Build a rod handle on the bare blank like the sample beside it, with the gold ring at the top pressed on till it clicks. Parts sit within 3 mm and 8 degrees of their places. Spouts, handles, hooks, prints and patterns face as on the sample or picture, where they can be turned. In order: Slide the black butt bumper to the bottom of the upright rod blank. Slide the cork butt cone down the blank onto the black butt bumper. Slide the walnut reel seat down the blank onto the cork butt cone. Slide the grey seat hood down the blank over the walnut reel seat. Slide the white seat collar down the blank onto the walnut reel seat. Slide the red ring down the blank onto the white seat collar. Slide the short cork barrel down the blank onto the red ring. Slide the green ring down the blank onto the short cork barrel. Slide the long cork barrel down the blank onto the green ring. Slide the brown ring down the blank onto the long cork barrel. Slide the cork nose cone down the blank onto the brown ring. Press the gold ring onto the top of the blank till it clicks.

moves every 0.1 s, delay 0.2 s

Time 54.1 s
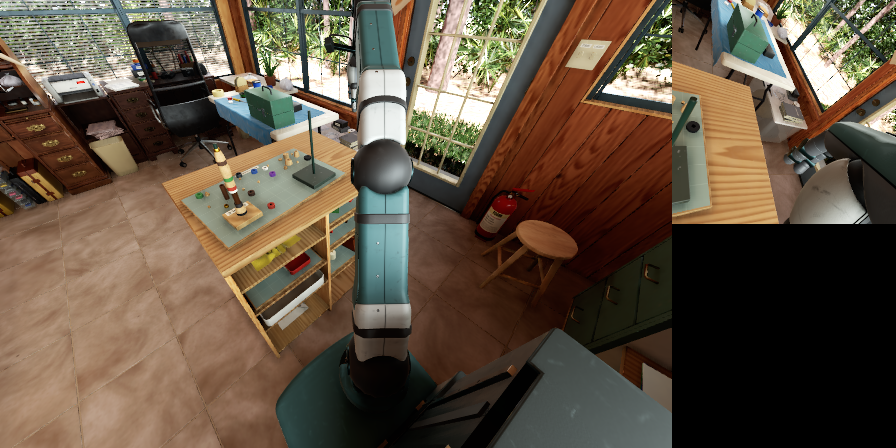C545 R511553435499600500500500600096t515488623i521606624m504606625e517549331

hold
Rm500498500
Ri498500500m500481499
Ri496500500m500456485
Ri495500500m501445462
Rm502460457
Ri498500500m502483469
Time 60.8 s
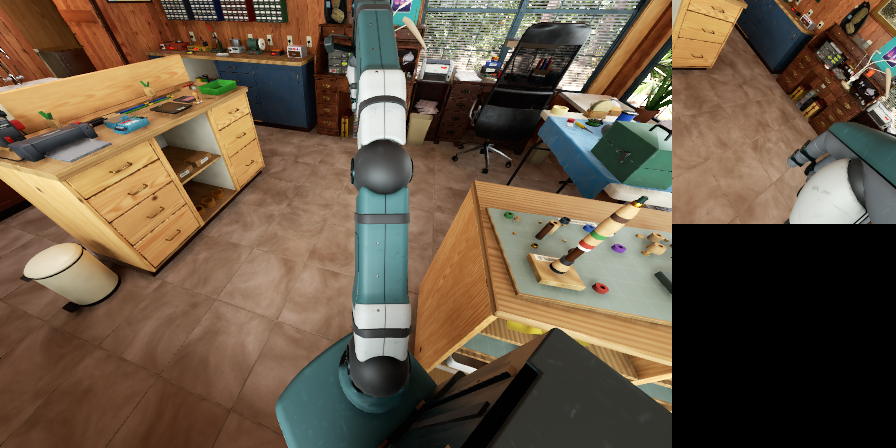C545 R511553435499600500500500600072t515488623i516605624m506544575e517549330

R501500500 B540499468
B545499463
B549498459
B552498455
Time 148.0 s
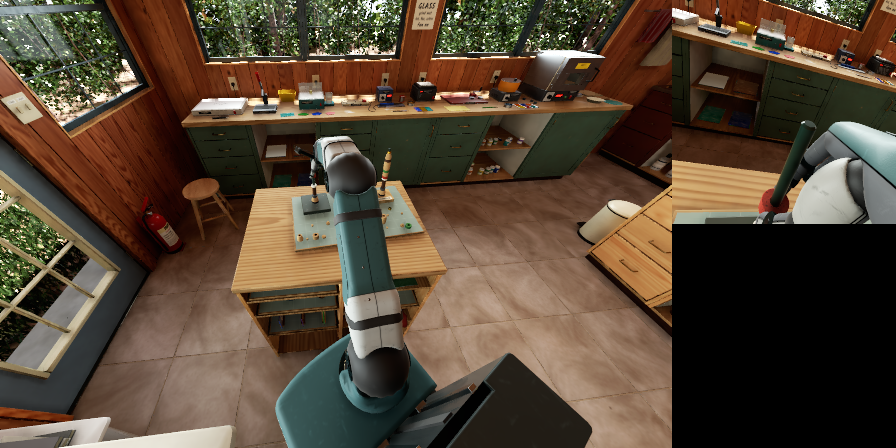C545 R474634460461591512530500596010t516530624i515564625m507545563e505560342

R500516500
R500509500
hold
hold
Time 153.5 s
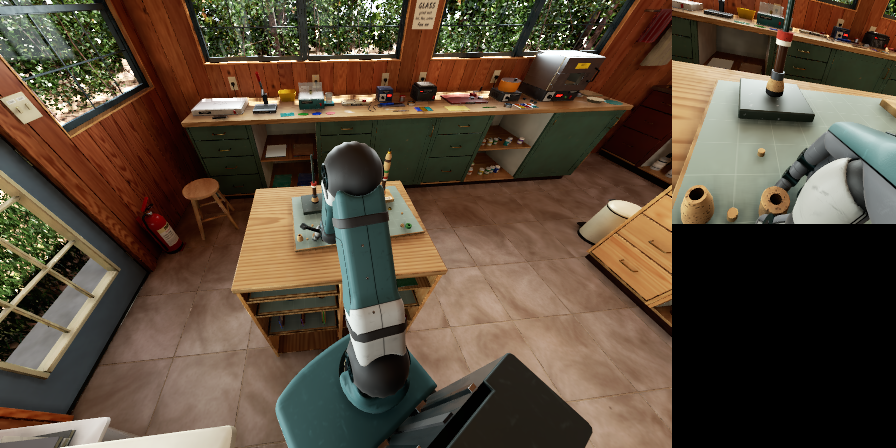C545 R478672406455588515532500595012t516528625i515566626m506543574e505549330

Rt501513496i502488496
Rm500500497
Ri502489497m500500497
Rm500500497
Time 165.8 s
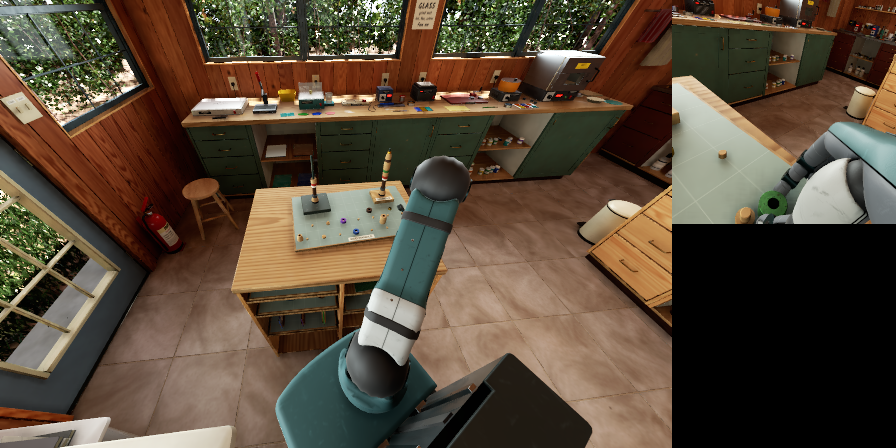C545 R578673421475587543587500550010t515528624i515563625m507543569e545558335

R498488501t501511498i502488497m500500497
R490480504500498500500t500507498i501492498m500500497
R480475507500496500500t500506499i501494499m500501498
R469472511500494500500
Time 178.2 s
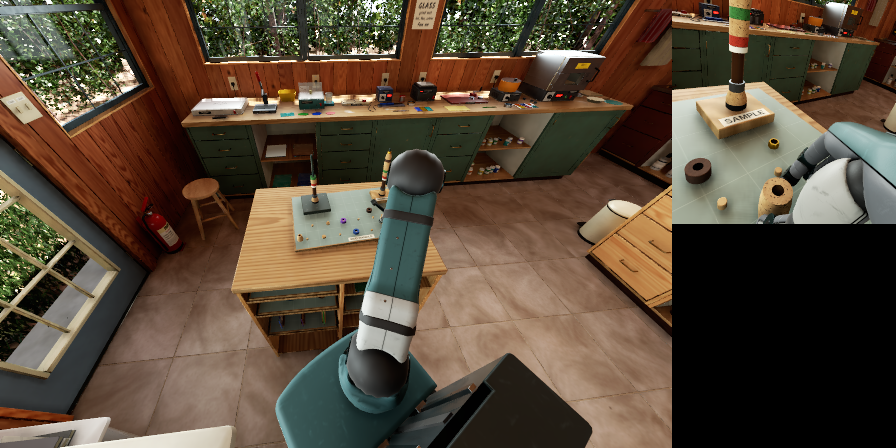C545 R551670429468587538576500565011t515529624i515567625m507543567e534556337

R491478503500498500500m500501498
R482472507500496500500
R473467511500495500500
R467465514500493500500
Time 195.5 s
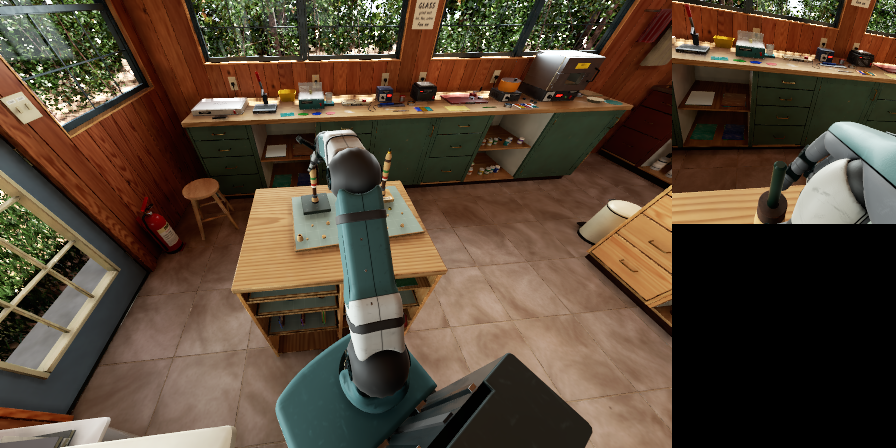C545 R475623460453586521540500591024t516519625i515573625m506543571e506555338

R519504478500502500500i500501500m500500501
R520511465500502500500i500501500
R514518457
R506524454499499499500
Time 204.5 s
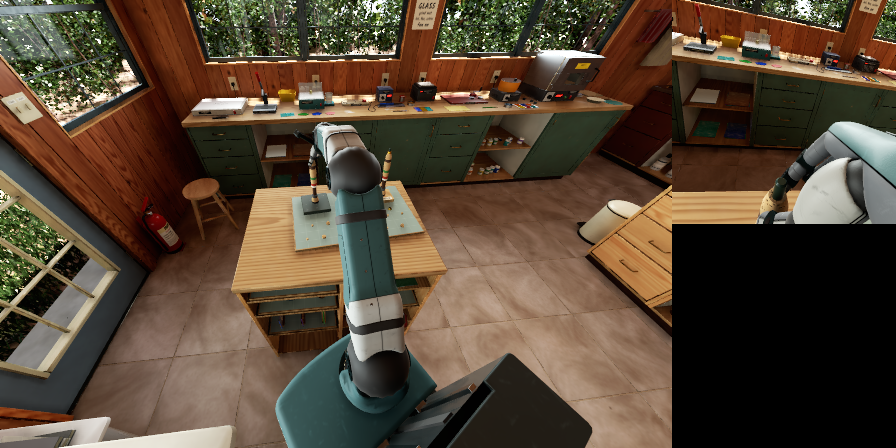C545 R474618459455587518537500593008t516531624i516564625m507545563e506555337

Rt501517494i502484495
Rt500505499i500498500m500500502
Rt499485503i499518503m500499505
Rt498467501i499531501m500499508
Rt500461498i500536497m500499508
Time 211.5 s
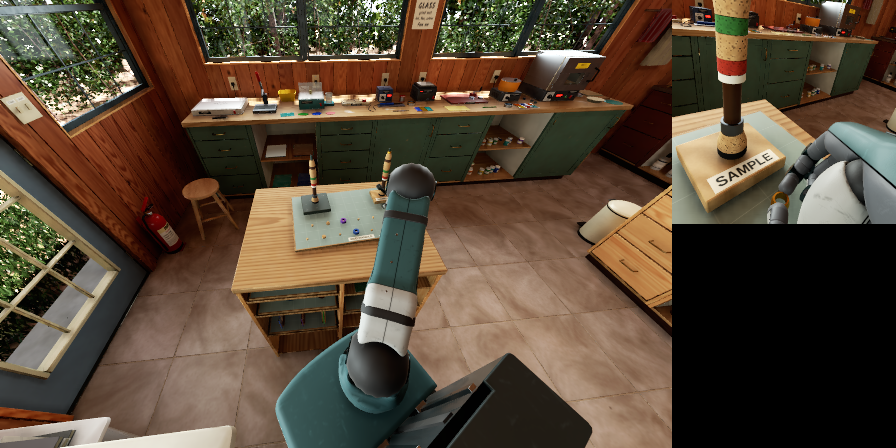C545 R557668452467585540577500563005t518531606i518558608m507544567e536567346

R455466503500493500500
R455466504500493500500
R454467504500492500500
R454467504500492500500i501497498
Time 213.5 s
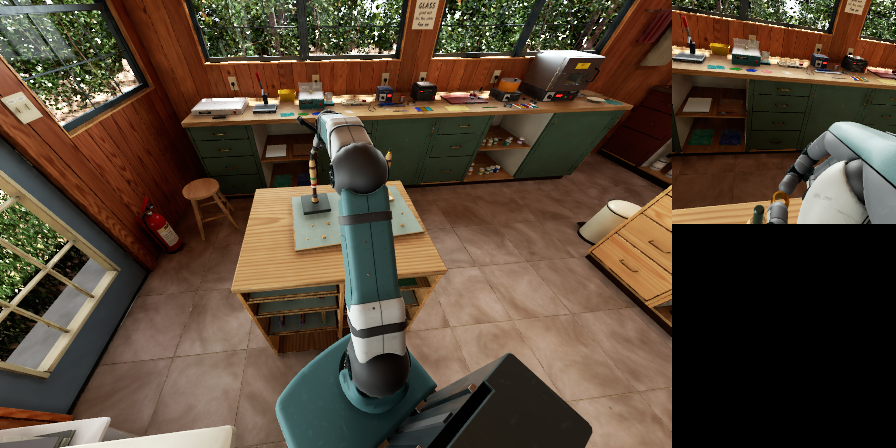C545 R477606459453585522542500591004t518532607i518558609m507545563e508551334

R494502502
R489504504500499500500
R490505504500499500500
R494505503
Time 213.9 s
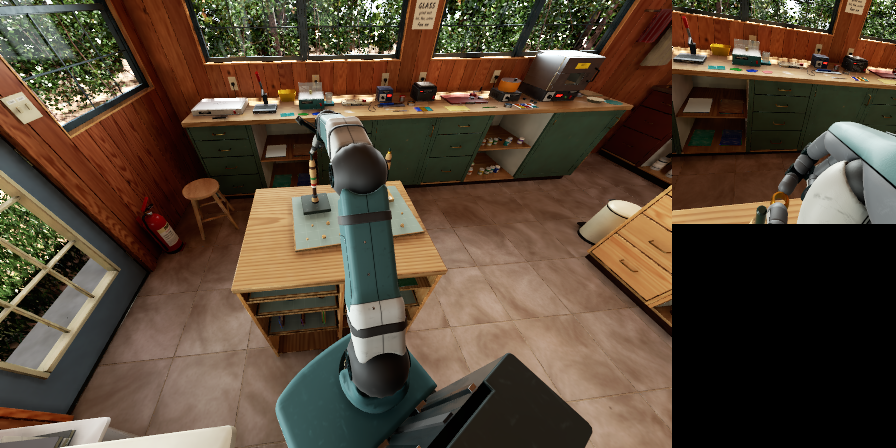C545 R476607459452585522542500591005t518531607i519558608m507545566e507552334

R497506501
R499508500501500500500
R500510500
R500509500500500500500
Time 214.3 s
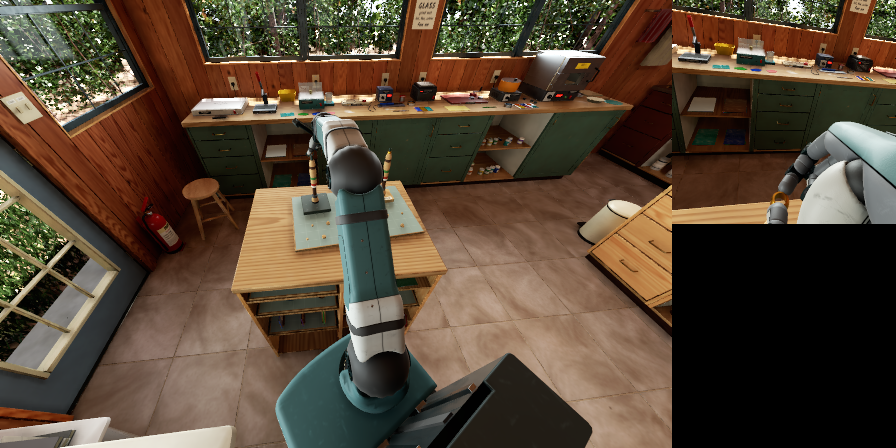C545 R473609460452585521540500591005t518531607i519558608m507545566e506554336

R500505500
hold
Rt500502499
Ri501495498m500500499
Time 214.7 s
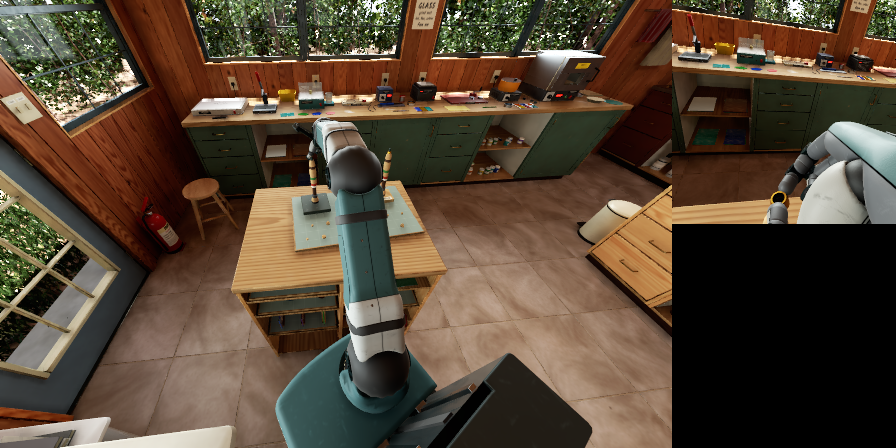C545 R473612460452585521540500592005t518531606i519558608m507545566e506554336

R500502500t500503498i501494496m500500498
R500505500t500505498i501492496
R500508500t500505497i501492495m500500498
R500509500
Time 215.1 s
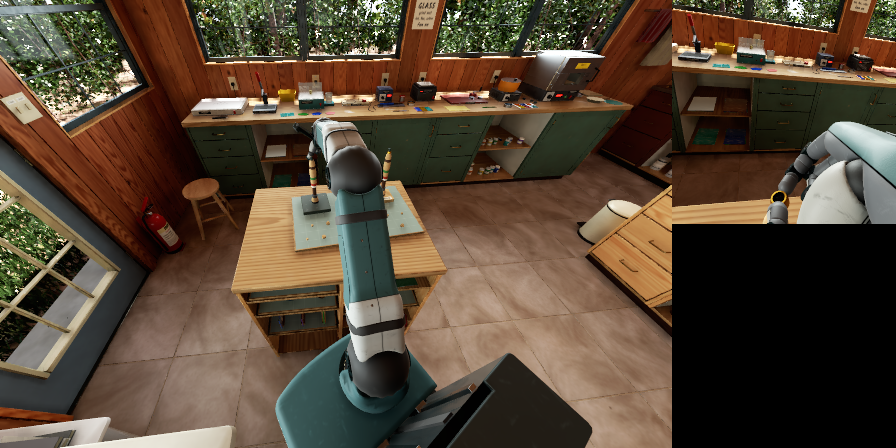C545 R473612460452585521540500592004t518532606i519558608m507545565e506554336

R499508500t500504498i501494497
R498503500t500501499i501498499
R497499499t500499500i500501500m500500501
R498498499t500496500i500503500
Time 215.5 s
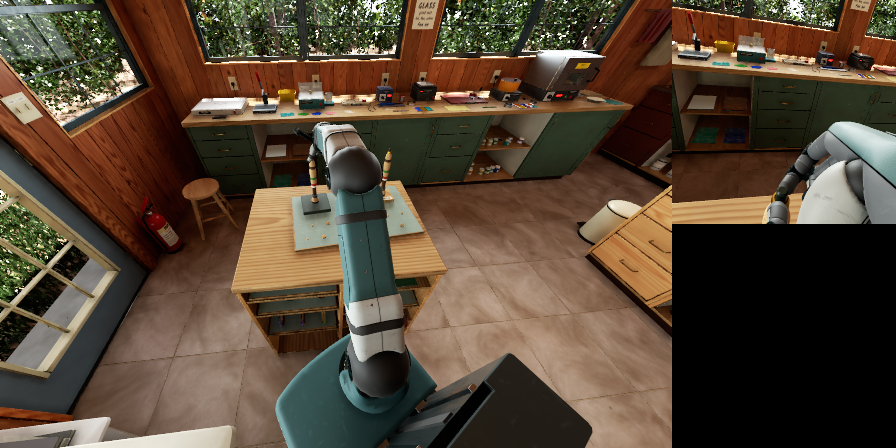C545 R473616460452585521540500591004t518532607i518558608m507545563e506554337

hold
Rt500499500
hold
Rt499505500i500494500m500499510
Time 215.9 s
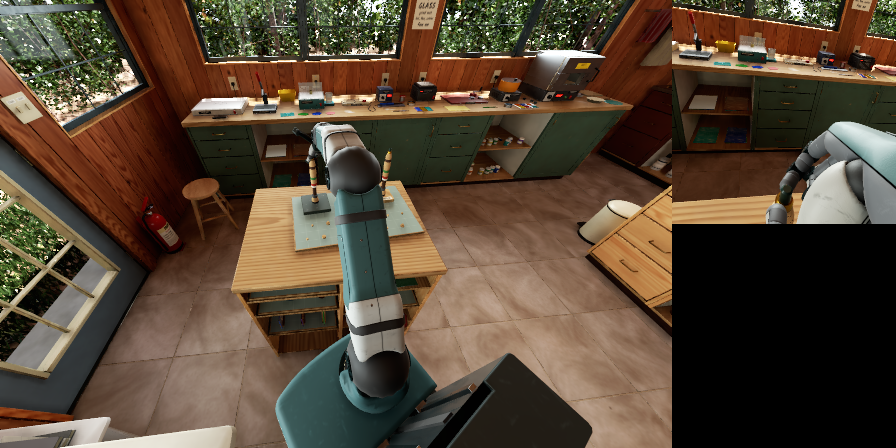C545 R472615460452585521540500592009t518529607i518561609m507545564e506554337

Rt499505500
Rt499505500i500499499
Rt500502500
Rt501507496i502489494m500500499
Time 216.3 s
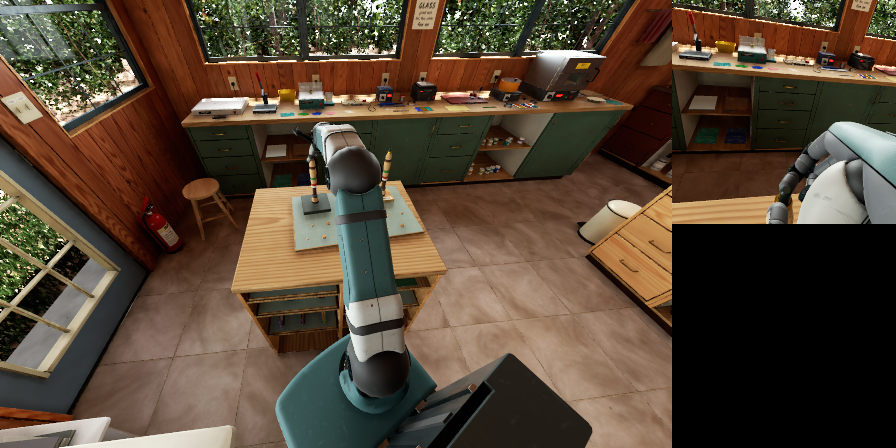C545 R472615460452585521540500592004t518533607i518559609m507543572e506554336

Rt502515490i504480488m500500497
Rt503523484i506474482
R500502499m500500497
R499506499t503525483i506475481m500500497
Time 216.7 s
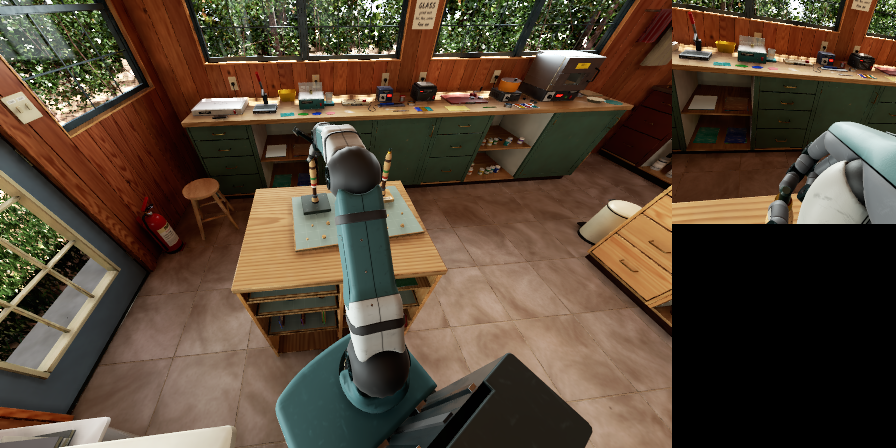C545 R472615460452585521540500592003t518533607i518559609m507544573e506554336

R499510499m500500497
R499515500m500500497
R499519500
R499522499m500500497
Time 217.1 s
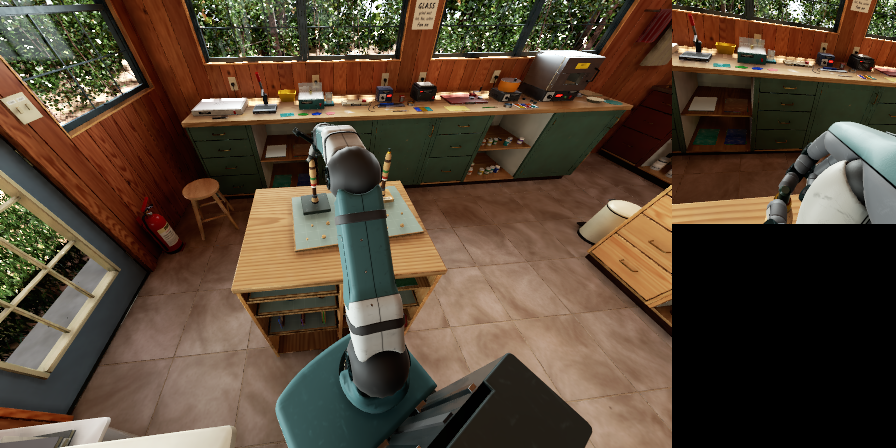C545 R472616460452585522540499592003t520534607i518559609m507544569e506554337

R499524498
R499526498i505476485m500500497
R499527498
hold
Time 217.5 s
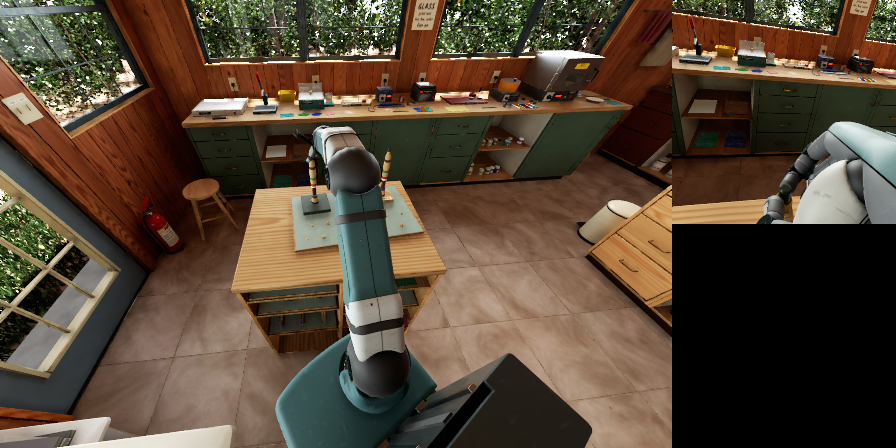C545 R472617461451584523540498592002t523534606i519558606m507544565e505555338

Rt497523485m500501499
hold
R498524499
R498518499
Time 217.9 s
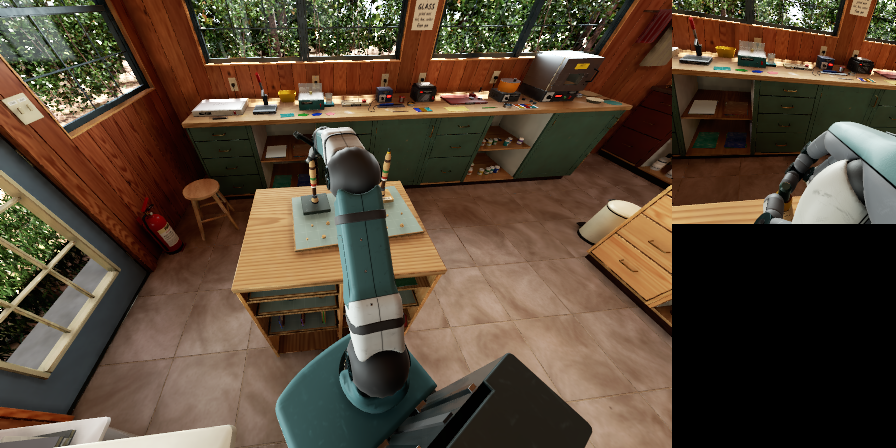C545 R472617461451584523540498592002t524535605i519559606m507544563e505555338

R498511499
R498504499
R498499498
R498498498
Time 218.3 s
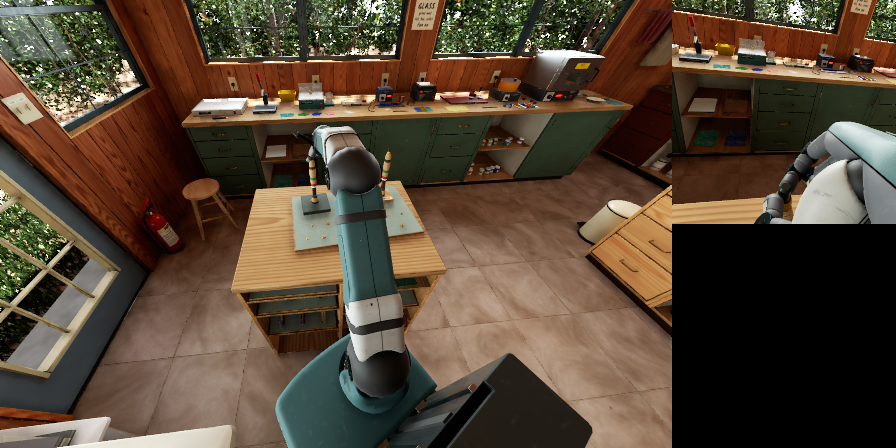C545 R472617461452585522540499592002t524534606i519558607m507545563e506555337

R498497498
R498497498t498523482i506476482
hold
hold
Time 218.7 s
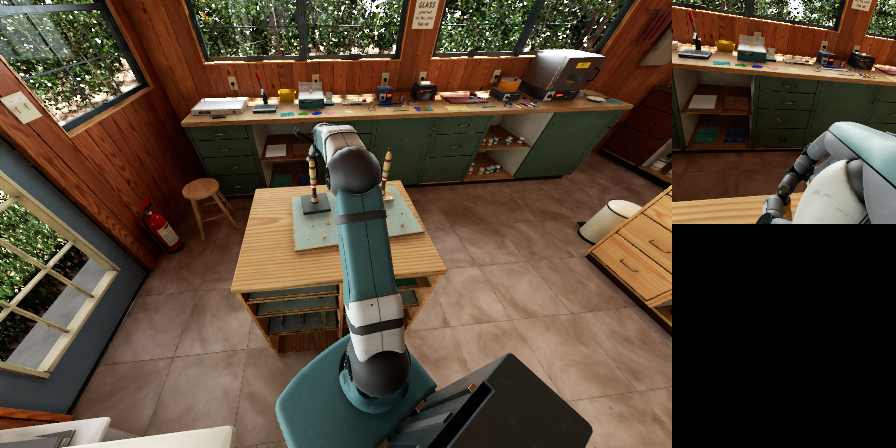C545 R473616460452585521540500592002t523535607i518558608m507545563e506554336

R498498498t498514491i503485491
R498499498t500501499i500498499
Rt500498500i500502500
Rt500495501i499504500
Rt499491500i499509499m500499502
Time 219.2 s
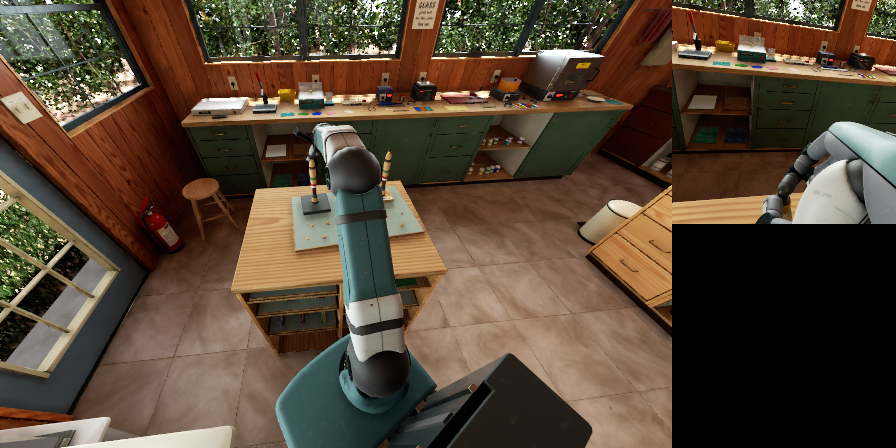C545 R473616460452585521540500592002t524534607i518558609m507545563e506554337

R499501500t497491501i499511499m500499506
Rt495495500i499507499m500498507
Rt496499499i500502500m500500506
R501500500t496495499i499504500m499500505
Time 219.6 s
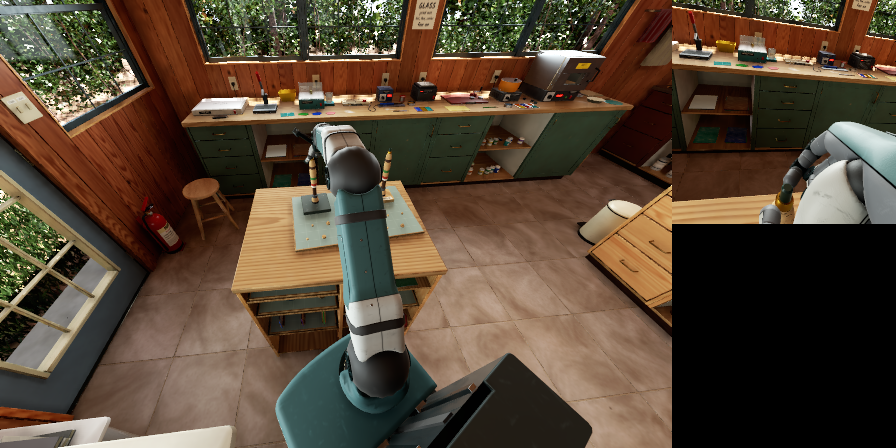C545 R472616460452585521540500592016t522525608i517569608m507543567e506554337

R507498497t496486506i498513508
R514496494500502500500t496485508i498513508m500500503
R525491489500503500500i499509506
R533486485500505500500
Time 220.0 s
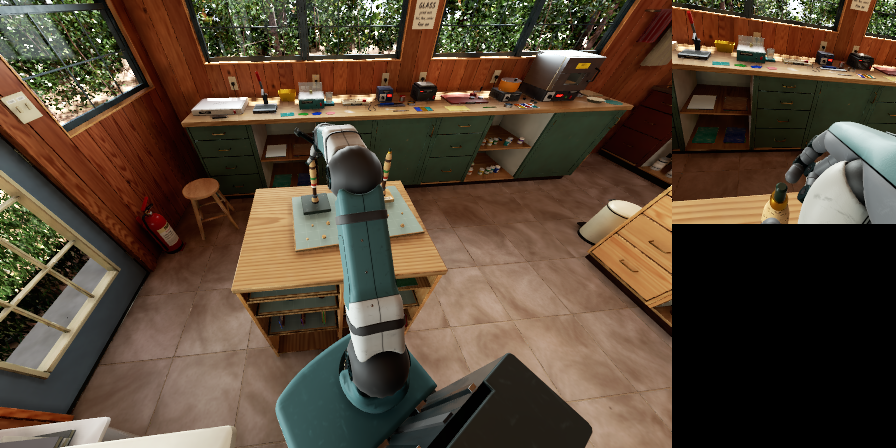C545 R474616459452585521541500591029t516517611i515578613m506543573e506554336

R535482484500505500500
R533480485500505500500
R526483489499504500500t501500500
R517488493
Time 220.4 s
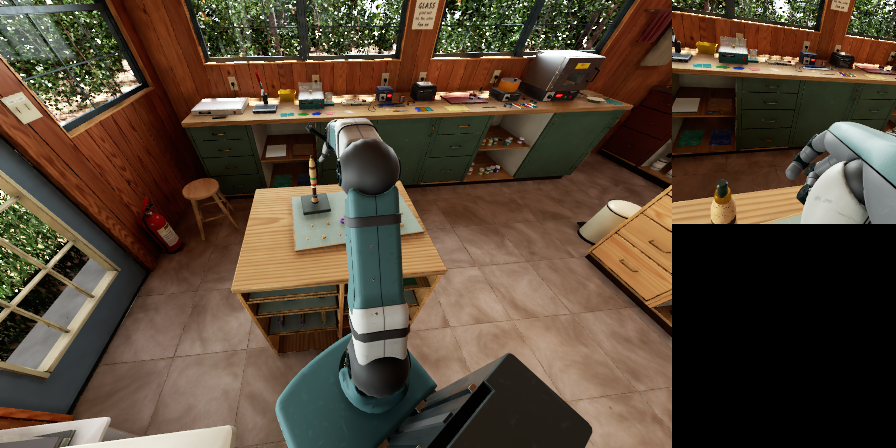C545 R488609453453585525547500588039t514509615i515583616m506543574e511547329

R509494497500501499500
hold
R500500500500500500500
hold
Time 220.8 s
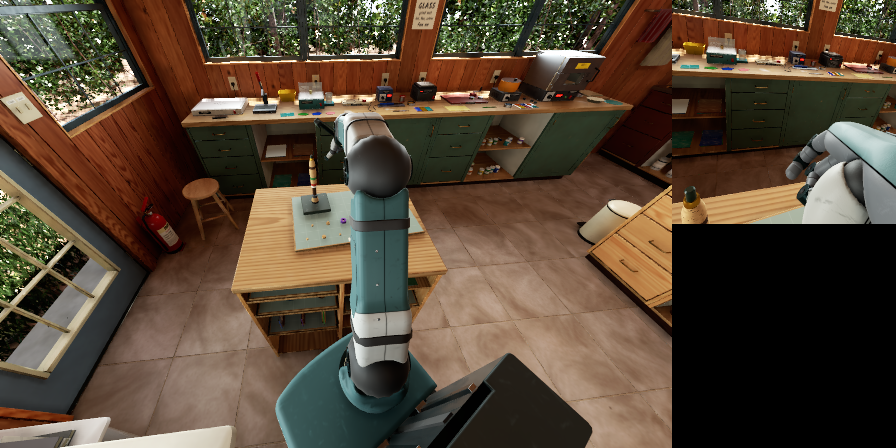C545 R494605450455585526550500587039t515509615i515583616m506543574e513544324

hold
hold
hold
hold
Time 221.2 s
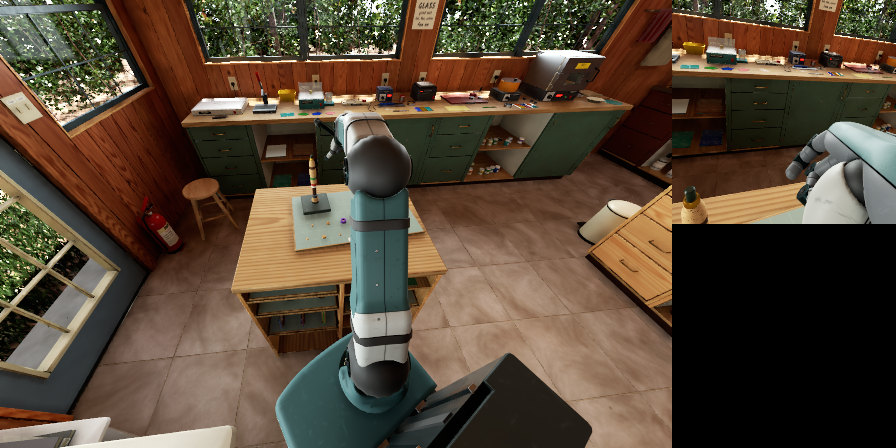C545 R494605450455585526550500587039t515509615i515583616m506543574e514544324

hold
hold
hold
hold
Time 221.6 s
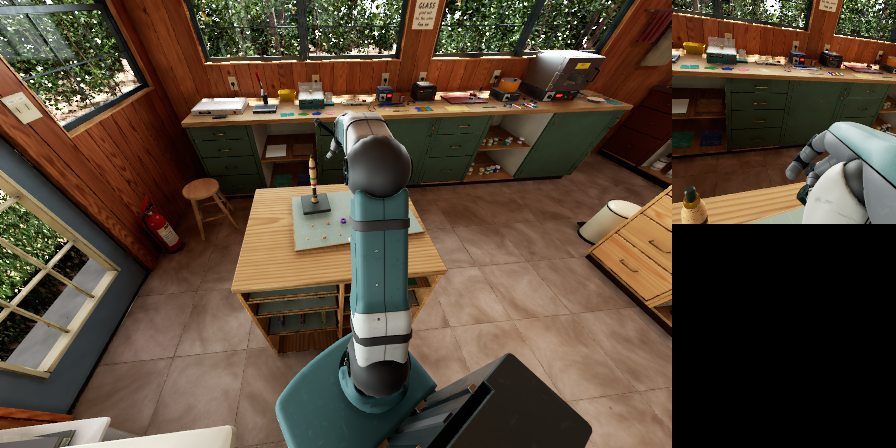C545 R494605450455585526550500587039t515509615i515583616m506543574e514544324

done
